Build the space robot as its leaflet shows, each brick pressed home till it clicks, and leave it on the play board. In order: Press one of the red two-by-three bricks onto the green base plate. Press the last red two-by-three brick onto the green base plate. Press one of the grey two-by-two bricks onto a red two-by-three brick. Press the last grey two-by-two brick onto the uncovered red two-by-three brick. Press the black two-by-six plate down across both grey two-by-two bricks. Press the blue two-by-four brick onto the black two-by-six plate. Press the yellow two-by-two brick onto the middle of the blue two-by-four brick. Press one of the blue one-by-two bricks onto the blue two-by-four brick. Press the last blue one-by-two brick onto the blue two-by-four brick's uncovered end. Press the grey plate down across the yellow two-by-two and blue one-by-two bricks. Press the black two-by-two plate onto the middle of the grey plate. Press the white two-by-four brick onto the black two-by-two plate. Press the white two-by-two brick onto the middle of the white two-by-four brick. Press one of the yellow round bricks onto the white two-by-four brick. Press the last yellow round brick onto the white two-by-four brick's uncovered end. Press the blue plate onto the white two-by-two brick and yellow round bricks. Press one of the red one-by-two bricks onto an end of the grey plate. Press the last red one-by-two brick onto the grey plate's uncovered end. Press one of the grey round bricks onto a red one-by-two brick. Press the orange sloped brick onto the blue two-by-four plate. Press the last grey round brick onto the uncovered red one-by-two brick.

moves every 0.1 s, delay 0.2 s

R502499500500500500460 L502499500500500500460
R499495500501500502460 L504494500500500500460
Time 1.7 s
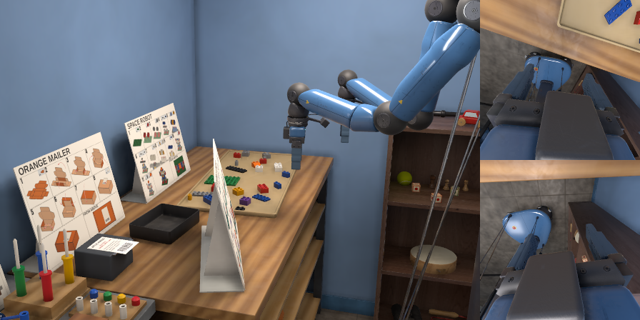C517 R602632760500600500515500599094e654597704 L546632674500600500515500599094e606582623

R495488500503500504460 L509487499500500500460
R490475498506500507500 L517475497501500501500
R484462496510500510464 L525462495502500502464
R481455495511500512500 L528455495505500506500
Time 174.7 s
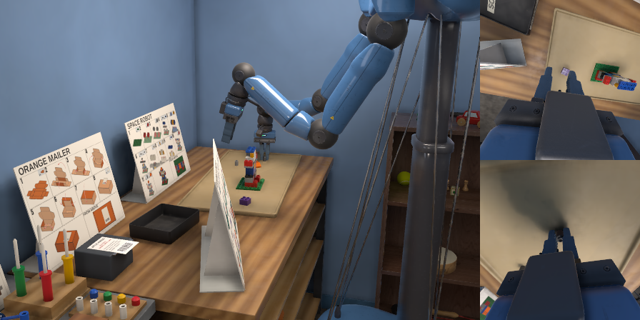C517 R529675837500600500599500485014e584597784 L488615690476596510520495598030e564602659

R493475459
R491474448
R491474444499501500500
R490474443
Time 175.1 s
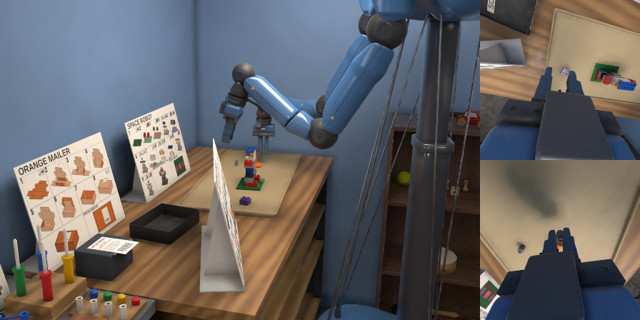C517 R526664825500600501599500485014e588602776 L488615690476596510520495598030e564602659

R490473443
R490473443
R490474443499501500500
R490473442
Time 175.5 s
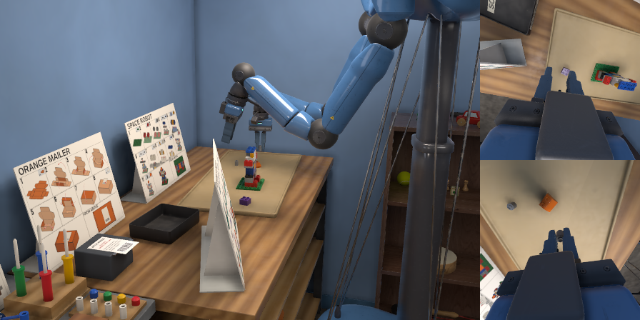C517 R521651797500600501599501484014e592607763 L488615690476596510520495598030e564602659

R490473442500501502500
R488473443500501506500
R487473443500500509500
R487473443499500510500
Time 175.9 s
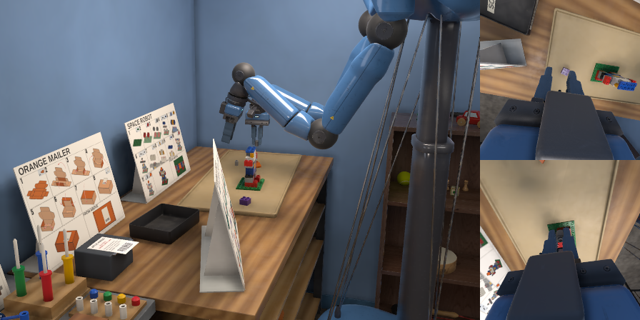C517 R515639772495600501598505482014e592608755 L488615690476596510520495598030e564602659

R488476443498501509500
R490489447498501503500
R493505454498500497500
R497524470499500490500
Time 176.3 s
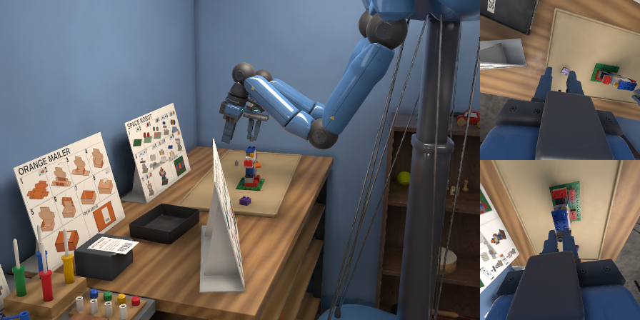C517 R510630748484599501597516481014e591608748 L488615690476596510520495598030e564602659

R501537487500500486500
R501532497500500490500
R501520500
R501509500
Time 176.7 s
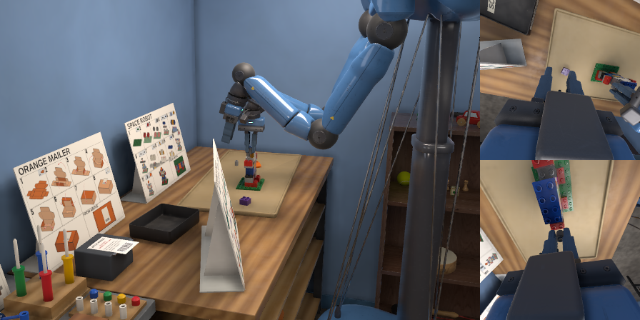C517 R510641740499600500598501481014e587606746 L488615690476596510520495598030e564602659

hold
hold
hold
hold
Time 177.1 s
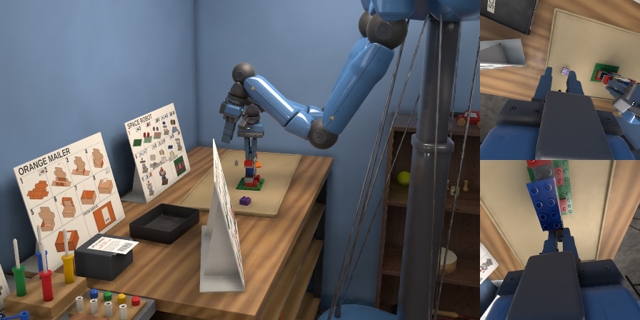C517 R510645740500600500598500481014e587606746 L488615690476596510520495598030e564602659

R500501500
R500502500
R501502500
R501501500
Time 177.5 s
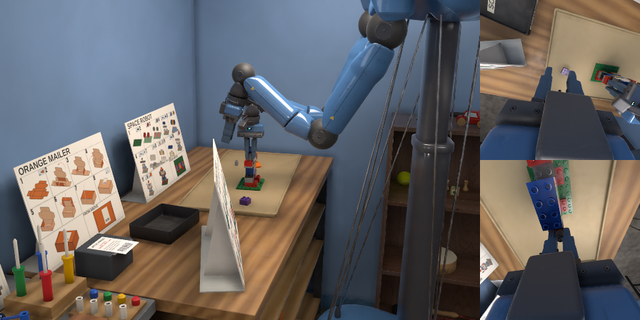C517 R510645740500600500598500481014e587606746 L488615690476596510520495598030e564602659

R500502500
R500504500
R500505500
hold
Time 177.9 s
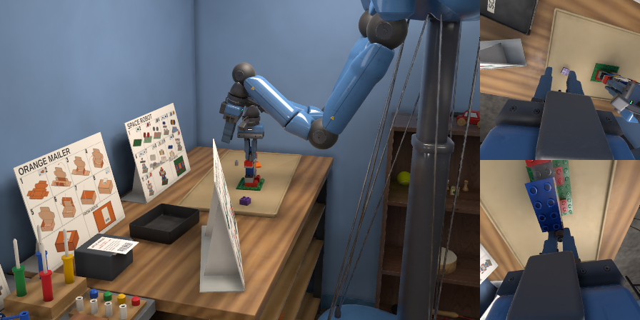C517 R510646740500600500598500481014e587606746 L488615690476596510520495598030e564602659

R500503500
hold
hold
R500502500
R500501500500500500513
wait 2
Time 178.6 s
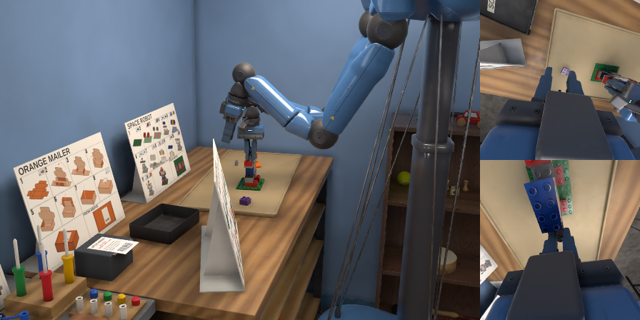C517 R510647740500600500598500481014e587606746 L488615690476596510520495598030e564602659

hold
hold
hold
R500498500
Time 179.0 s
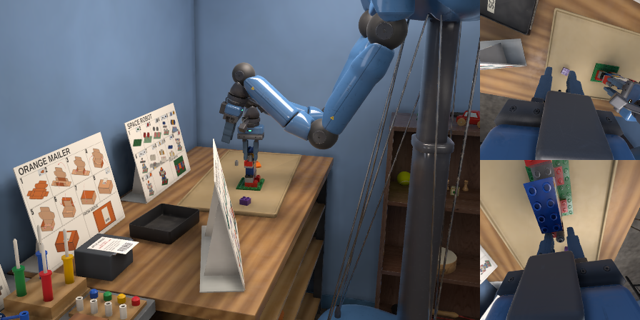C517 R510647740500600500598500481027e587606746 L488615690476596510520495598030e564602659

R500490500
R500480502500500501500
R500471509501498506500
R500468520502494510517
R502478538504490507500
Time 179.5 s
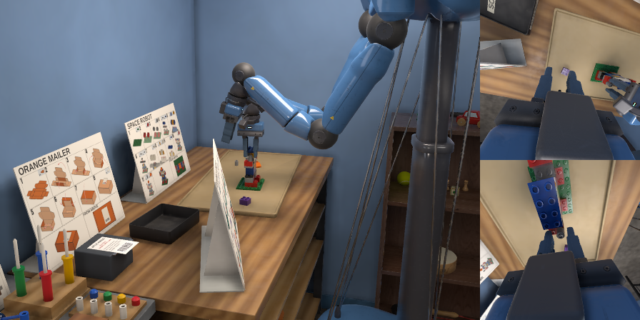C517 R509641740498600500598502482027e587606746 L488615690476596510520495598030e564602659

R504492554507486502500
R506504561508484496500
R507512561508484493500
R507520558506484493500
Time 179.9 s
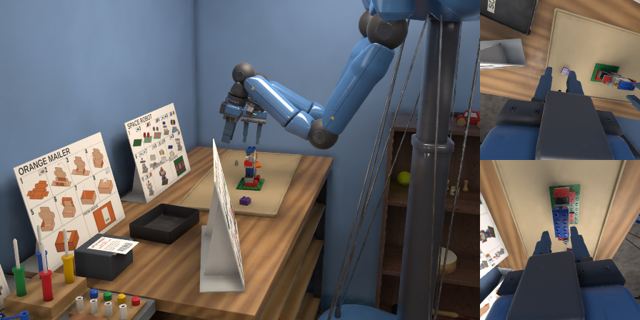C517 R511634759490599506599510500044e590607751 L488615690476596510520495598030e564602659

R506527555505485495500
R506532552505486498500
R505534551506486500500
R505536550505486501500
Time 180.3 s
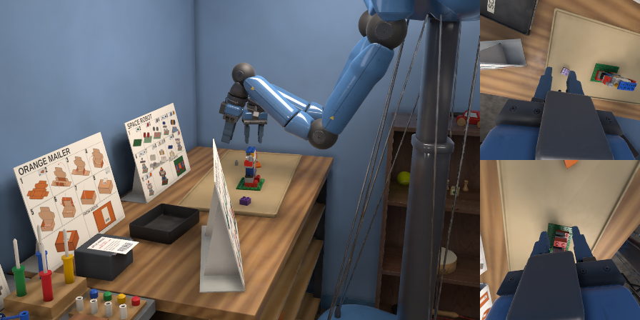C517 R514643784496599513597501523044e591607757 L487615690476596510520495598030e564602659

R504536549505486502500
R503532544505488503500
R502526536504490502500
R502518525503493501500
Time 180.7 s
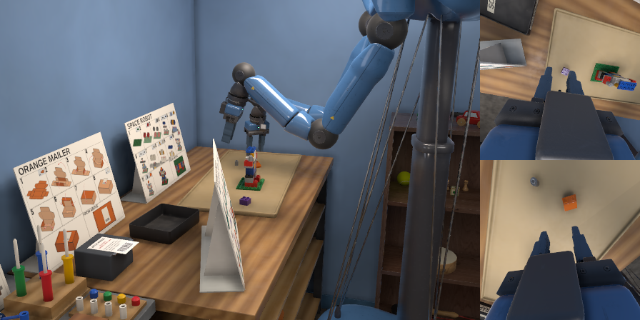C517 R516657803492598518591500541044e593608761 L488615690476596510520495598030e564602659

R501511515502495501500
R501505506
hold
R500500500
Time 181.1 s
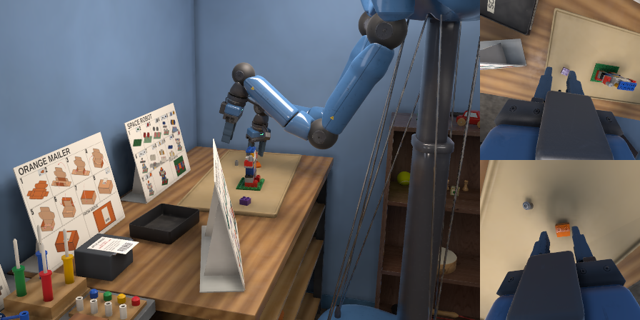C517 R517666815488597521585500552044e594607764 L488615690476596510520495598030e564602659

hold
R500501500500501500500
R501510501500504500500
R502518501500506500500
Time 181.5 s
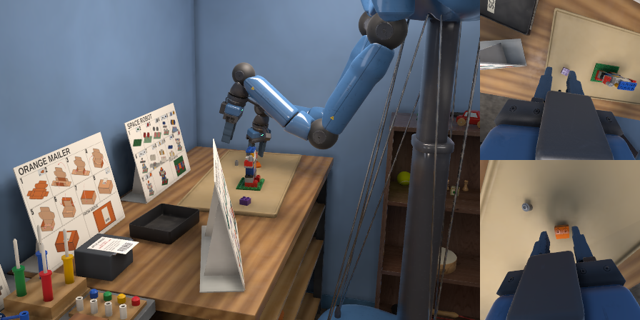C517 R517666815488597521586500552044e594607764 L488615690476596510520495598030e564602659

R502520501500504500500
R500517500
R500509500
R500502500
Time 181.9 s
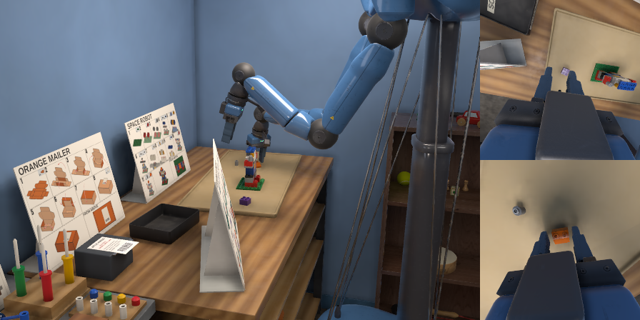C517 R517674816489597522589500546044e593607764 L488615690476596510520495598030e564602659

hold
R501500500500500500460
R500500500500500500460
R500499500500500500460
R500499500500500500460
R500500500500500500469
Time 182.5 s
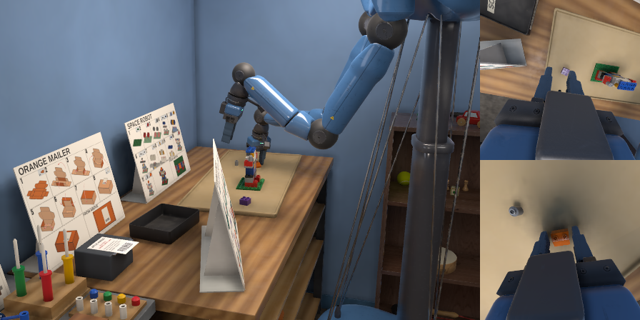C517 R517675816489597522589500546034e593607764 L488615690476596510520495598030e564602659

hold
hold
hold
R500490498
R500479495500498500500
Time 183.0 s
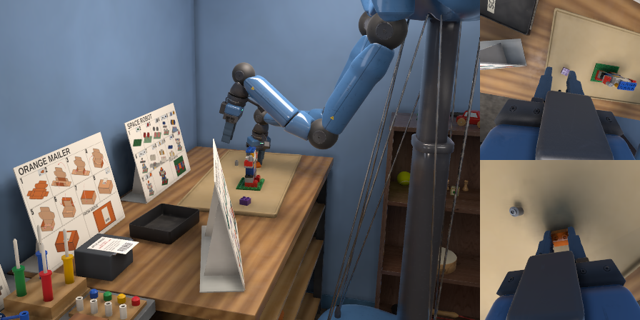C517 R517675816489597522589500546030e593607764 L488615690476596510520495598030e564602659

R498469482500492500500
R496463468500487500500
R495458460500484500500
R495457457499482500500
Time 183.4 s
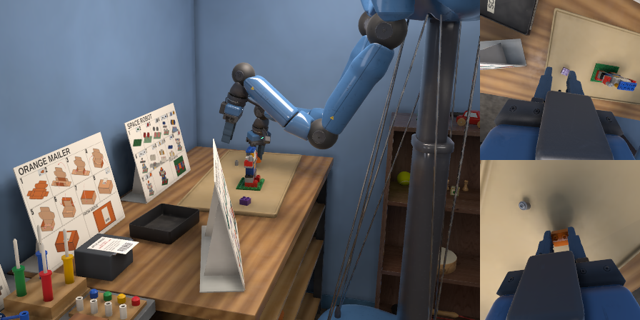C517 R516664810487597521585500553030e596608761 L488615690476597510520495598030e564602659

R494457456499481499500
R494458455500481499500
R494461452500480500500
R494467449499478500500
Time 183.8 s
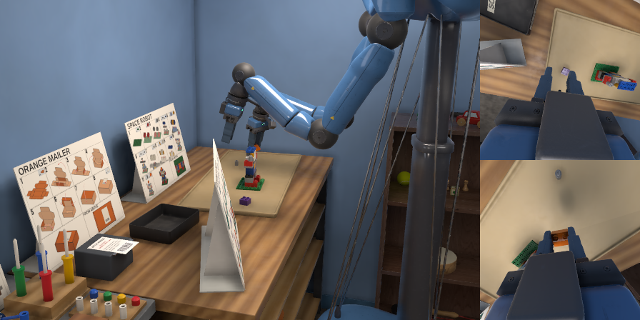C517 R514648794482597517570500572030e598609757 L488615690476596510520495598030e564602659

R493478444499477499500
R493489443499476499500
R494497450500479500500
R495502460499483500500
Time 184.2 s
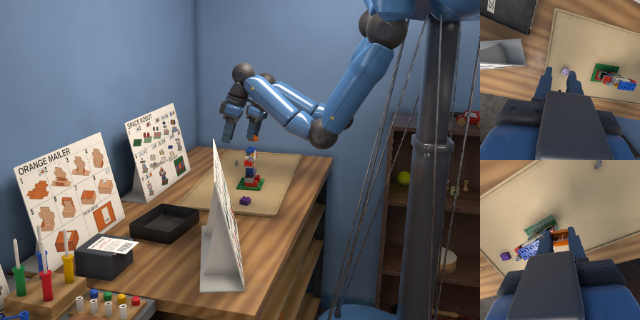C517 R511634772478597511543500590030e596609753 L488615690476596510520495598030e564602659

R497507477499490500500
R499510491
R500507498500499500500
R500502500
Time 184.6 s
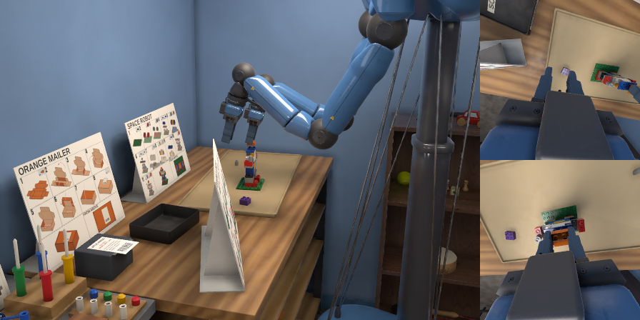C517 R509635754476597505519500598030e596609749 L488615690476596510520495598030e564602659

R500500500
hold
hold
R500500500
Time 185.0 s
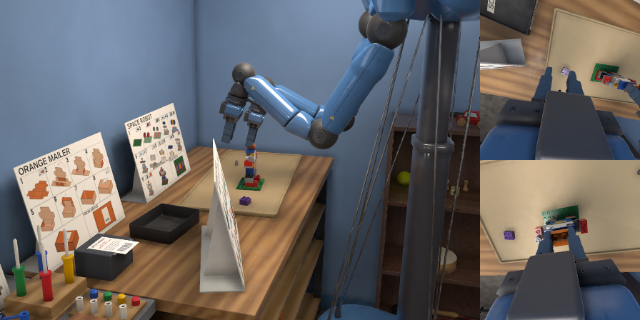C517 R509636754476597505518500598030e597609749 L488615690476596510520495598030e564602659

R499500500
R499501500
hold
R500501500
R500502500
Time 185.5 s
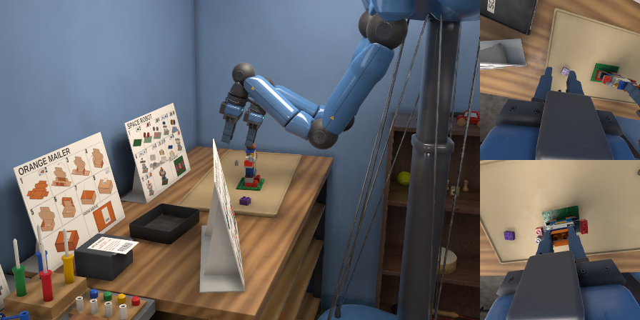C517 R508637754477597505518500598030e596609749 L488615690476596510520495598030e564602659

R500503500
R500504500
R500506500
R500508500
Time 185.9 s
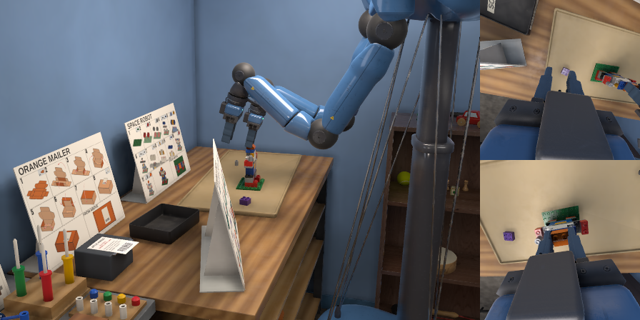C517 R508637754476597505519500598030e597609749 L488615690476596510520495598030e564602659

R500508500
hold
hold
R500503500
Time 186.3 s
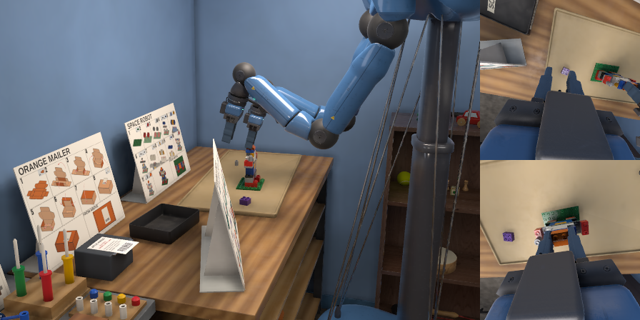C517 R508638754476597505519499598030e597610749 L488615690476596510520495598030e564602659

R501501500499500500513
hold
hold
hold
hold
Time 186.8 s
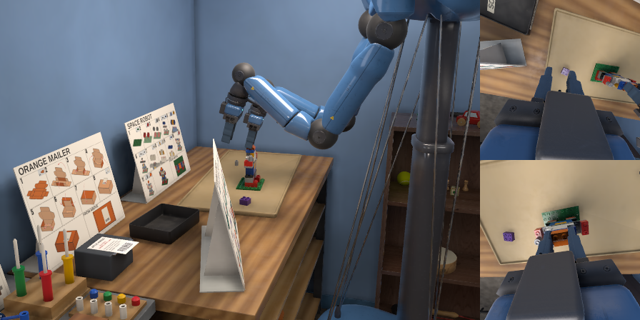C517 R508638754476597504519500598043e597610749 L488615690476596510520495598030e564602659

hold
R500498500
R500489500
R500479501
R498471510500499500500
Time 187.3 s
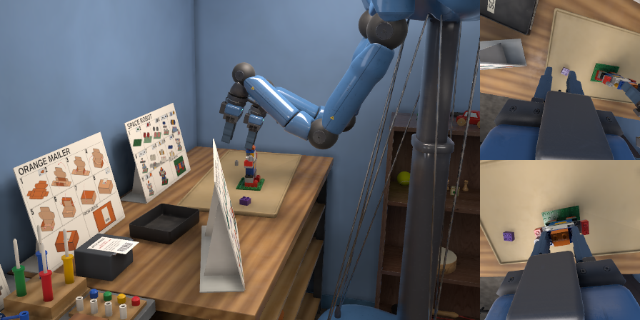C517 R509638754476597504519500598043e597610749 L488615690476596510520495598030e564602659

R495468522500497500485
R491479539500496500500
R489494553500495499500
R488506559500494499500
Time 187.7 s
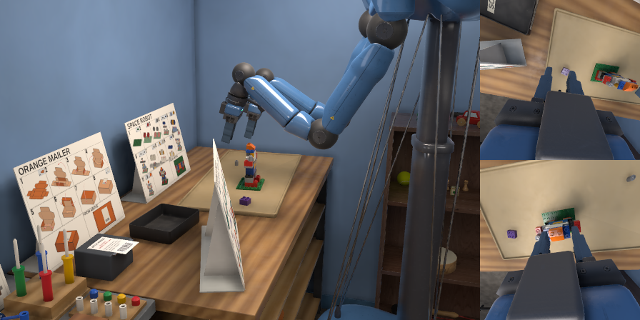C517 R508627759476597504517500599043e592608751 L488615690476596510520495598030e564602659

R488514559501495500500
R489523556501495501500
R490529552501495501500
R490532551501495500500
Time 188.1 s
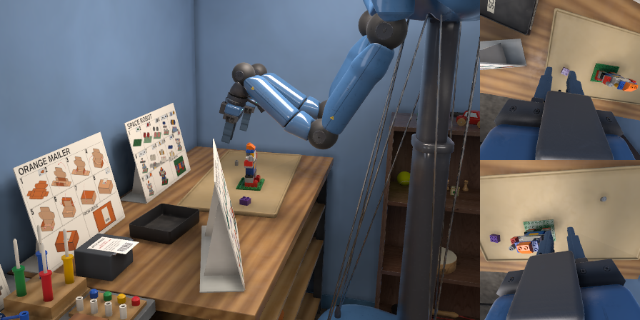C517 R502629787476597501508500600028e585604762 L488615690476596510520495598030e564602659

R489534550500495500500
R490538547500496501500
R491542542501497501500
R494544528501497500500
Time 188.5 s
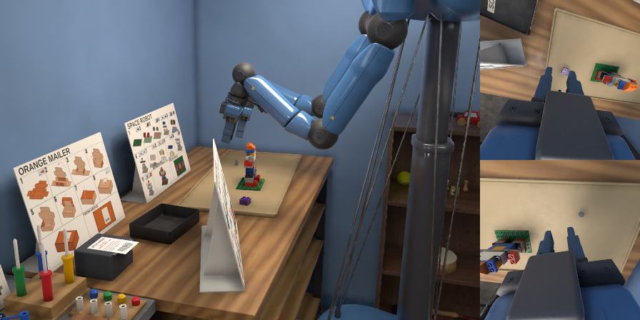C517 R498644809476597499500501600028e580599773 L488615690476596510520495598030e564602658

R497542515
R500531505
R500519500
R500510498
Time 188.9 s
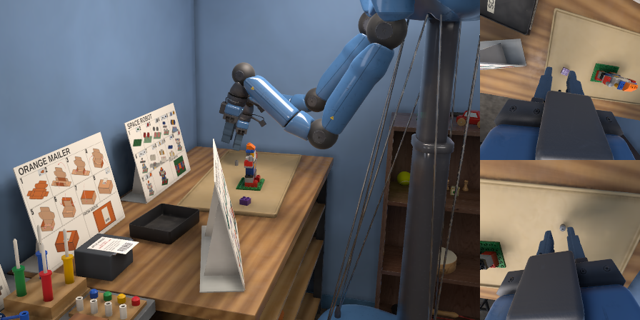C517 R496662820476597498496501600028e576595778 L488615690476596510520495598030e564602659

hold
hold
hold
hold
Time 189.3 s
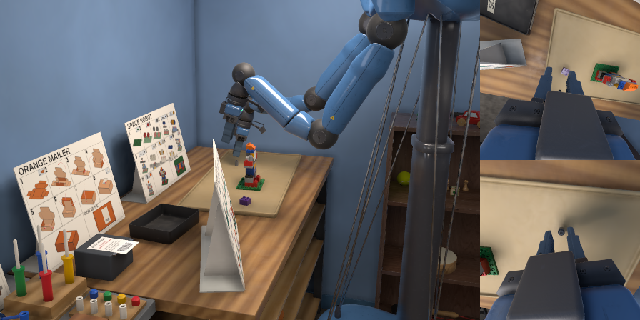C517 R495666820476597499496500600028e576595778 L488615690476596510520495598030e564602659

R501509500500495500500
R501519500500491500500
R501521500
R500516501
R500509500
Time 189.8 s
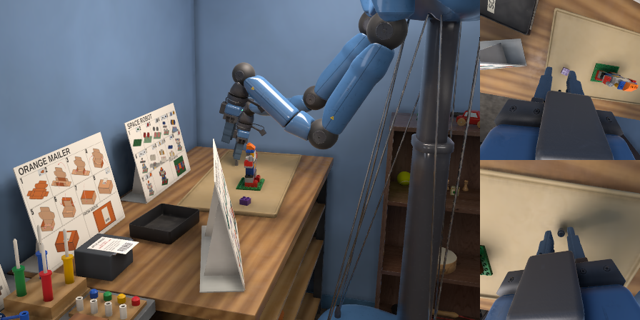C517 R496671820476597497489500599028e574593780 L488615690476596510520495598030e564602659

R500502500
hold
R501499500500499500472
hold
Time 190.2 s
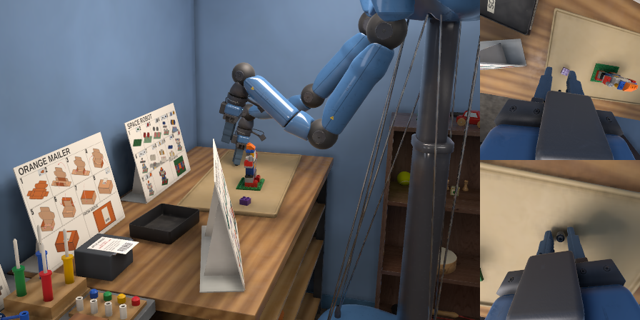C517 R496675820476597497489500599028e573592780 L488615690476596510520495598030e564602659

R500500500
hold
hold
hold
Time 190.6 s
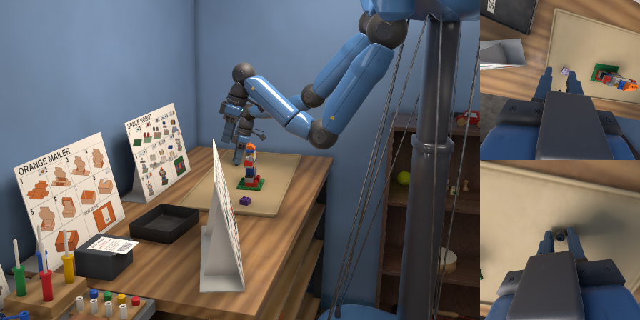C517 R496675820476597497488500599018e573592780 L488615690476596510520495598030e564602659

hold
hold
R501490498500499500500
R502481494500496500500
R507476480500487500500
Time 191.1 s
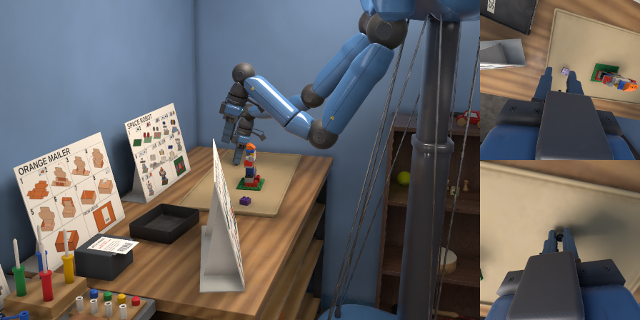C517 R496674820476597497488500599014e574593780 L488615690476596510520495598030e564602659

R513475464500476500500
R517473452500468500500
R519471446499464500500
R520471443499463500500
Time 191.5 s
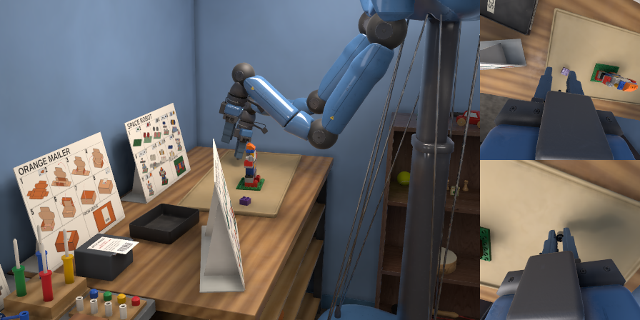C517 R499665812477597493468500595014e580599774 L488615690476597510520495598030e564602659

R520471444499462499500
R520471445499462499500
R519472448499464500500
R517477456499470500500
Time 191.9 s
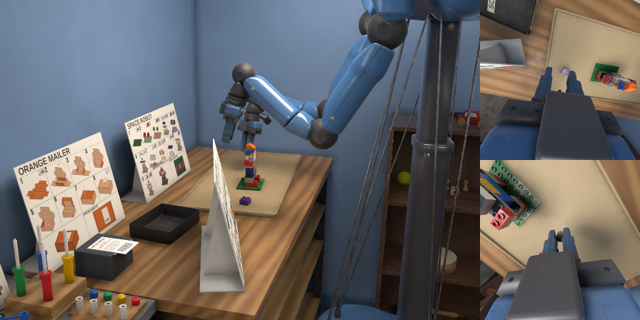C517 R508650785485597481419499559014e589606762 L488615690476596510520495598030e564602659

R514484466500477499500
R508496479500486499500
R503506490499493500500
R501507497
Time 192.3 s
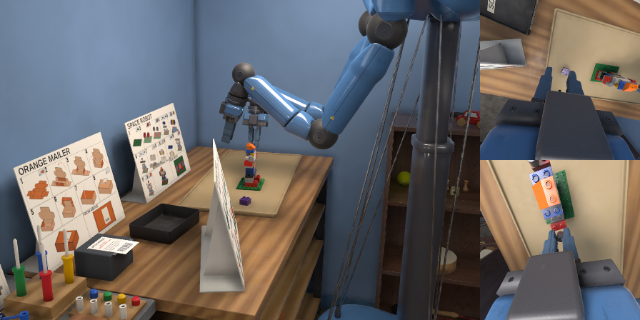C517 R514642768494597477402499522014e591607758 L488615690476596510520495598030e564602659

hold
R500500500500500500500
hold
hold
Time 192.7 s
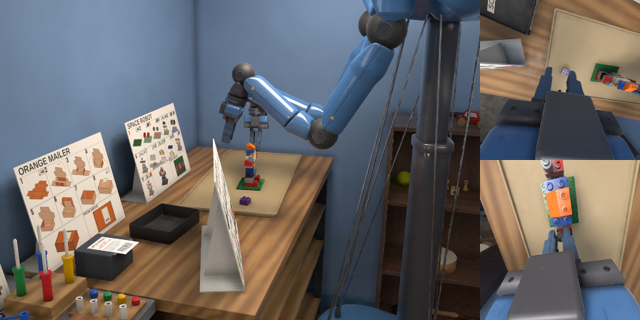C517 R515644766495597476402500518014e592607758 L488615690476596510520495598030e564602659

R500501500500499500500
hold
R501501501
R501502500
R500502500
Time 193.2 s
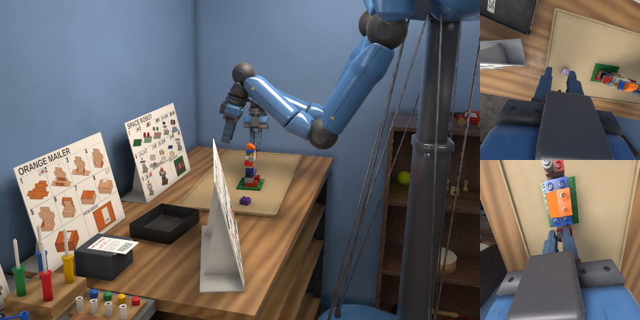C517 R515644766496597476402500517014e591607758 L488615690476596510520495598030e564602659

R500502500
R500503500
R500505500
hold
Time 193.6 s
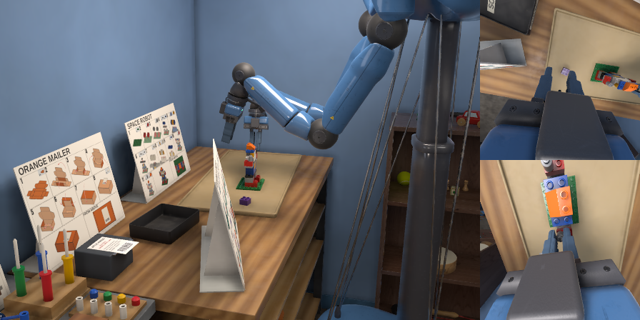C517 R515645766495597476402500517014e592607758 L488615690476596510520495598030e564602659

hold
hold
R500501500500500500513
hold
R500500500
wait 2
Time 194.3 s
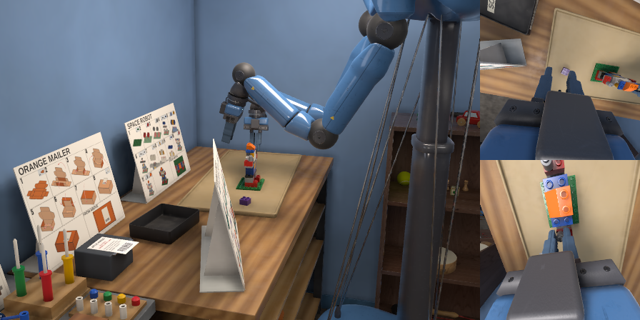C517 R515646766496597476402500517014e592608758 L488615690476596510520495598030e564602659

hold
R501498499
R501489500
R502480501501500502500
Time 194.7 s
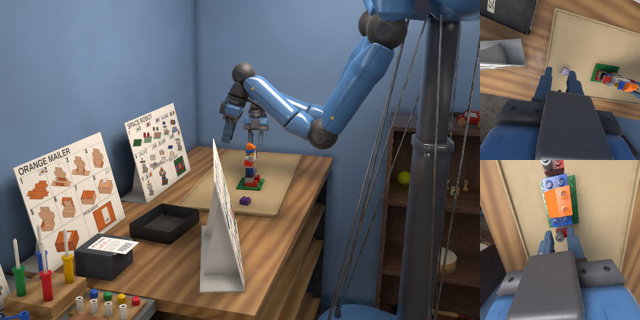C517 R515646766496597476402500517027e592608757 L488615690476596510520495598030e564602659

R509477506506500506500
R520479513510500508540
R531483519514501508540
R538487522517502505540
